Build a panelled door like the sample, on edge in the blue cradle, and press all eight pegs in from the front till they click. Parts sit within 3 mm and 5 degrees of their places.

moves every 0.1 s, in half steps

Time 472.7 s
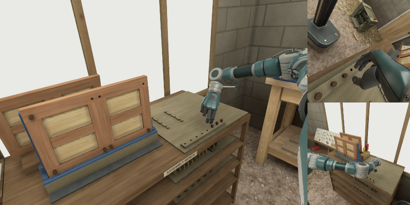C525 R566625446487599506459500409021t515529624i524565625m507565625r490540566l479539559e626549406

R533522514492498488500
hold
R503500497
hold
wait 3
R498498499
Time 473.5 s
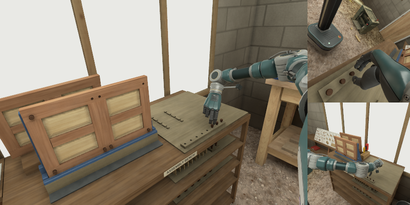C525 R569627447491599504460500408021t515529624i524565625m507565625r490540566l479539559e623550407

hold
hold
R501498498
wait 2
R500504496
R500512496
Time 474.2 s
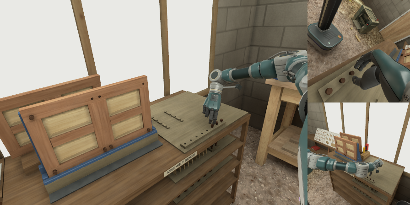C525 R569627448490599504460500408021t515529624i524565625m507565625r490540566l479539559e623551408

R502520494500498500500
R502524494
R501522496
R501514496502500501500t500503500i500497500m500497500
R501506496t500505500i500495500m500495500
